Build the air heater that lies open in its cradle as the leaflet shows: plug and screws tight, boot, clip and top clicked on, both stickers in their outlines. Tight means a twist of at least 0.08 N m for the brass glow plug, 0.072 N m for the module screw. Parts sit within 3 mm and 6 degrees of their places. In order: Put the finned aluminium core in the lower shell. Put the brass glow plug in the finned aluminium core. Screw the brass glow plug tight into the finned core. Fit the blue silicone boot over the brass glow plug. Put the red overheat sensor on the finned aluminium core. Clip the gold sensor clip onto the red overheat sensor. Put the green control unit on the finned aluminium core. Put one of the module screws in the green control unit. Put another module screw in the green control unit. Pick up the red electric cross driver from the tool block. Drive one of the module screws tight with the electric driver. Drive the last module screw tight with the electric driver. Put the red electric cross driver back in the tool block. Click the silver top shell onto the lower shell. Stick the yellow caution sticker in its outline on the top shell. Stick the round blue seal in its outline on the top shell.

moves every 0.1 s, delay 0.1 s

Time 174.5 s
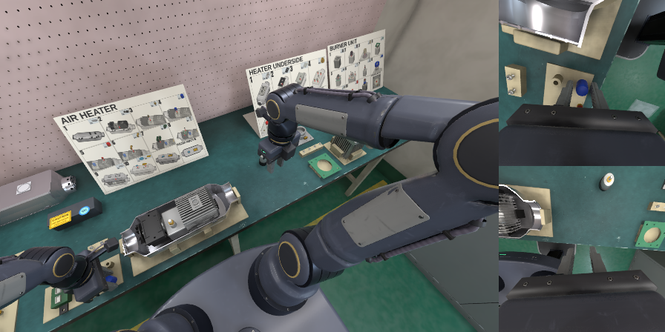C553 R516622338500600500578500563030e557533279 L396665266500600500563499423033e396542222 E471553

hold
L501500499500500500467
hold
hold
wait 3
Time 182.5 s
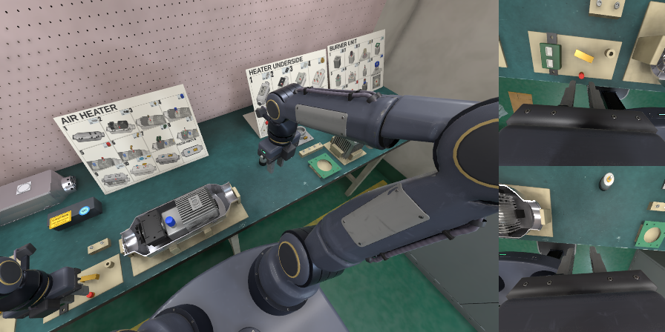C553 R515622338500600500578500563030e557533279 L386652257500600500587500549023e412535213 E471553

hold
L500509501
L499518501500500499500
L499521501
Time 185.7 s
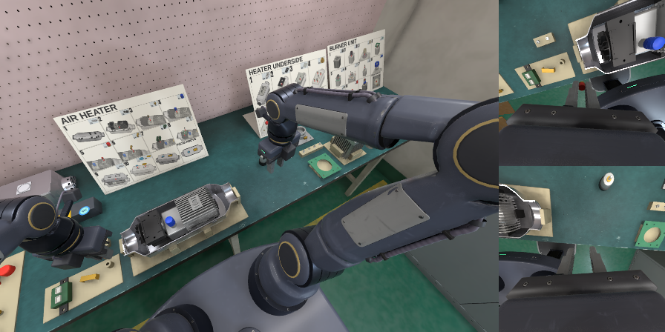C553 R515622338500600500578500563030e557533279 L409630278500600499600500509012e416533211 E471553

L544500536501514499500e470510541
L545500537501515500500
L545500537500515500500
L545500537500515500500
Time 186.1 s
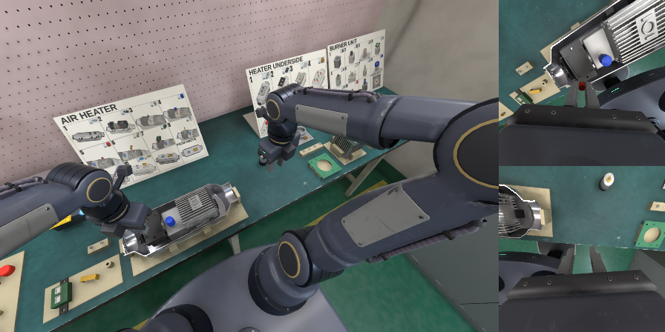C553 R516622338500600500578500563030e557533279 L427630293500600500599500488012e405537227 E471553

L545500537501515499500
L544499536501515499500
L540499533501514499500
L533500526501511500500
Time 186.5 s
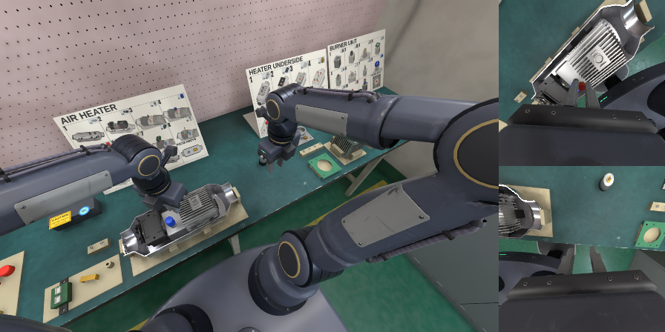C553 R515622338500600500578500563030e557533279 L445630309500600500594500467012e402543250 E471553

L521500515501507500500
hold
hold
L499499499
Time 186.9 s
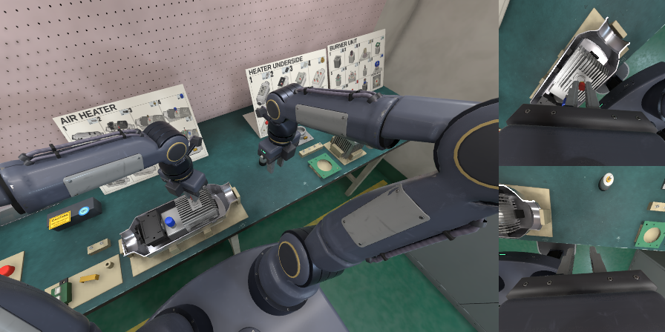C553 R515622338500600500578500563030e557533279 L454630316500600500590500457012e405546261 E471553

L499500499
L499506499
L498512499
L498513499
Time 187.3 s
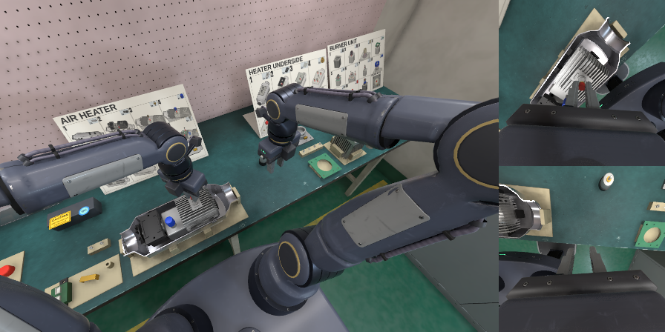C553 R515622338500600500578500563030e557533279 L454631316500600500590500457012e405546261 E471553

L499510499
L500507498
L500506498
hold
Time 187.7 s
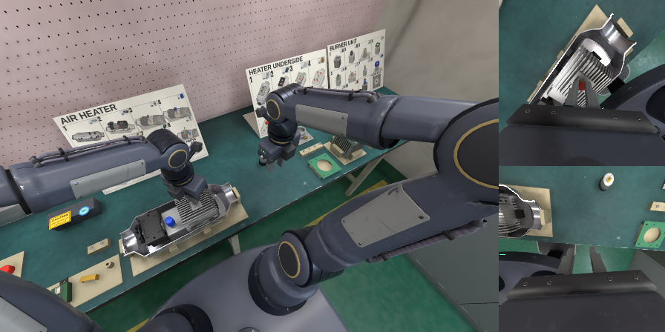C553 R515622338500600500578500563030e557533279 L454635316500600500590500457012e405547262 E471553

hold
hold
L499500499500500501514
L499500499500500501510
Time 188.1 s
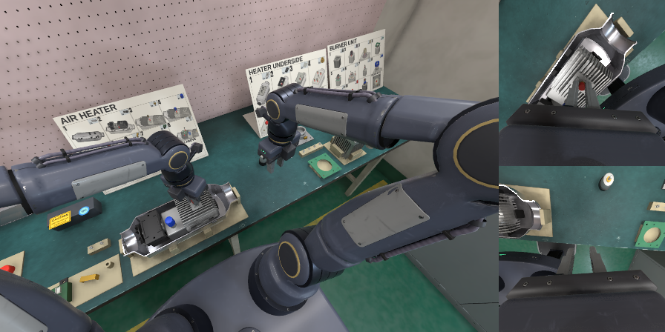C553 R515622338500600500578500563030e557533279 L454636316501600500590499457012e405547263 E471553

hold
hold
hold
hold
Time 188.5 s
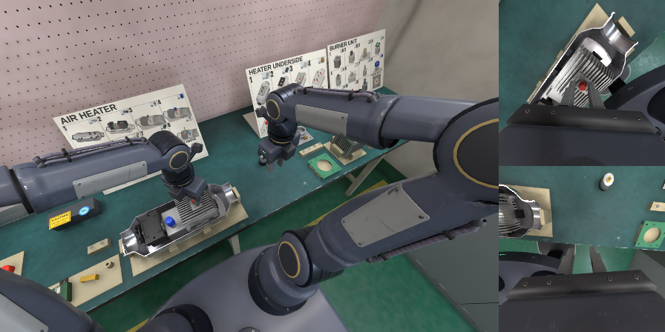C553 R515622338500600500578500563030e557533279 L453636316500600500590500457022e405547263 E471553

L499494498500499500529e496500497
L495484495
L484481489500497500500
L469488478500493500500
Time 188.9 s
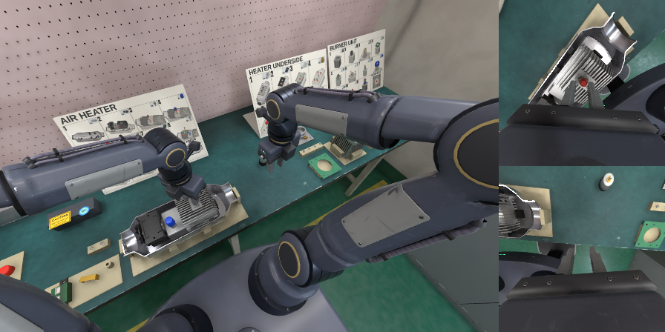C553 R515622338500600500578500563030e557533279 L452632315500600500591500458023e404547261 E471553

L458496471500490500500
L454499468500490500500
L453500468500490500500
L453500468500490500500
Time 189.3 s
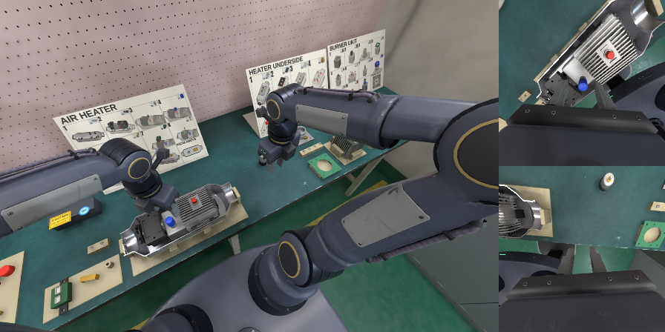C553 R516622338500600500578500563030e557533279 L435631304500600500595500470051e401541244 E471553

L454500469500489500500
L453499468500489500500
L454499468500490500500
L454499468499490501500
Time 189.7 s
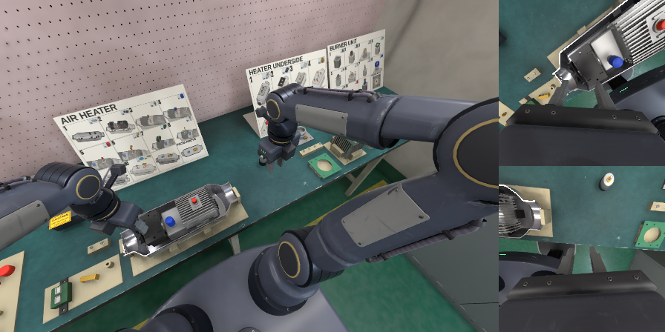C553 R515622338500600500578500563030e557533279 L416631292501600501599499485051e404537224 E471553

L454501469499490501500
L454502469500489500500
L455508469500489500500
L458515471500489501500
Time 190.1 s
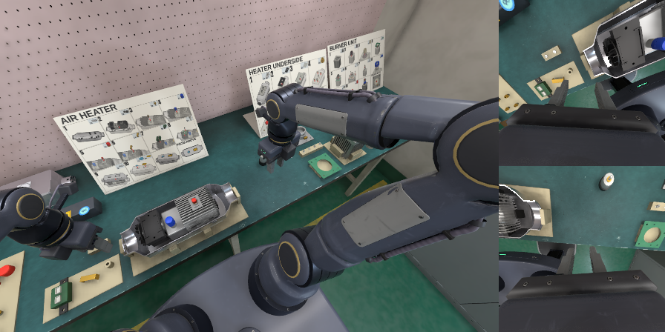C553 R515622338500600500578500563030e557533279 L397632279501600500600499500051e412534213 E471553

L462526474499489501500
L468536478499489501500
L478539484500490500500
L486537490500492500500
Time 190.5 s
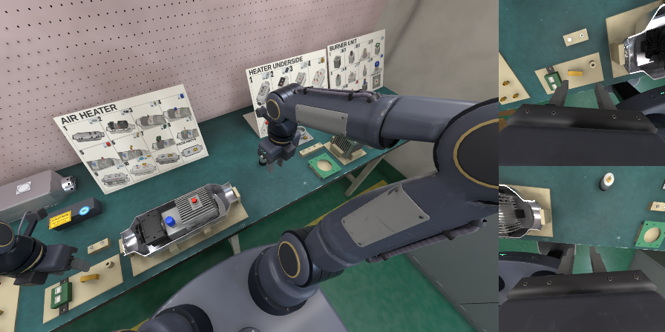C553 R515622338500600500578500563030e557533279 L383644269501600500599499515051e410535214 E471553

L494526495500494501500
L498513498
hold
hold
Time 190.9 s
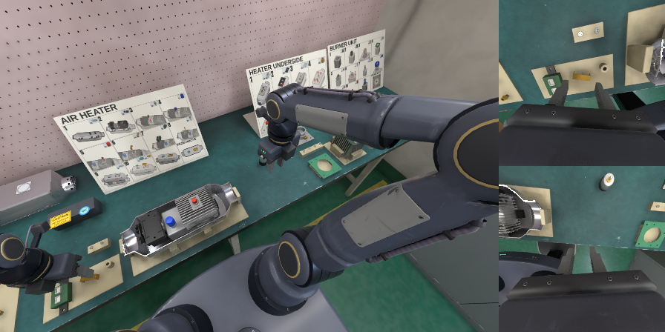C553 R516622338500600500578500563030e557533279 L380653267500600500598500522051e403538217 E471553

hold
hold
L500509500500502500500e490505501
L500518501500504500500
L500522501500504500500
